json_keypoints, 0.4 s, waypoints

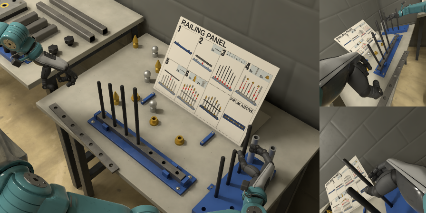R 668 -456 152, 41 91 -9, 91 -41 0, 25, tips 15 26 124, 24 67 125, 7 67 125. L 456 148 171, -15 -21 -97, -82 58 0, 23, tips 17 -20 107, 16 -74 108, 6 -43 74. Base. Camera -44 -760 1117, 51 47 -73, 67 -74 0
{"right": {"points": [618.9, -565.0, 162.1, 647.9, -446.8, 151.6, 689.1, -465.6, 151.6], "thumb": [15.0, 26.4, 124.4], "index": [23.7, 66.8, 125.2], "middle": [6.8, 66.6, 125.4]}, "left": {"points": [474.2, 173.1, 287.1, 438.7, 160.5, 171.1, 474.1, 135.5, 171.1], "thumb": [16.6, -20.1, 106.5], "index": [16.4, -73.7, 107.8], "middle": [6.0, -43.3, 74.0]}, "base": [0.0, 0.0, 0.000]}

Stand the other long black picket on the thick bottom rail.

{"right": {"points": [622.2, -557.3, 161.9, 651.1, -439.1, 151.6, 692.4, -457.8, 151.6], "thumb": [15.2, 26.3, 124.4], "index": [23.5, 66.3, 125.2], "middle": [6.8, 66.1, 125.3]}, "left": {"points": [473.9, 173.3, 287.3, 438.5, 160.7, 171.3, 473.8, 135.6, 171.3], "thumb": [16.8, -19.6, 106.5], "index": [16.4, -74.2, 108.6], "middle": [6.0, -43.3, 74.1]}, "base": [0.1, -0.1, 0.000]}
